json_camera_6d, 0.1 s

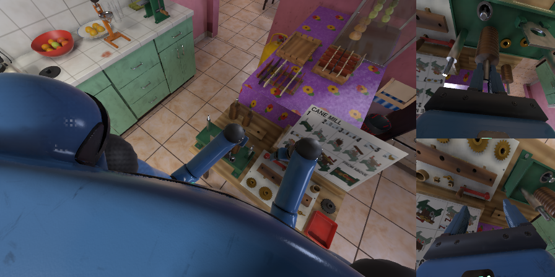R 343 98 718, 7 29 96, -99 -12 11, 76. L 155 3 775, 28 10 96, -77 -57 28, 16. Base. Camera 1697, 0 -45 -89
{"right": {"position": [0.343, 0.098, 0.718], "rotation": [-0.150, 0.950, -0.274, -0.987, -0.125, 0.106], "gripper": 0.076}, "left": {"position": [0.155, 0.003, 0.775], "rotation": [-0.571, 0.817, 0.080, -0.773, -0.568, 0.281], "gripper": 0.016}, "base": [0.000, 0.000, 0.000]}

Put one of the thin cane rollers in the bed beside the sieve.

{"right": {"position": [0.343, 0.098, 0.717], "rotation": [-0.149, 0.951, -0.272, -0.986, -0.124, 0.108], "gripper": 0.076}, "left": {"position": [0.156, 0.004, 0.776], "rotation": [-0.571, 0.817, 0.081, -0.773, -0.568, 0.281], "gripper": 0.000}, "base": [0.000, 0.000, 0.000]}
